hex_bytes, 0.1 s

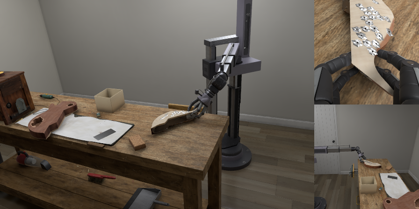R 151 746 1440, -69 71 -16, -24 -1 97, 36, tips 18 -25 146, 18 27 146, -18 20 145, -18 -25 146. Camera 785, -4 42 91, 100 10 0

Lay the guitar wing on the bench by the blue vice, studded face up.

82B8047D57FD82C803D4A800800800800800800800800800800800800
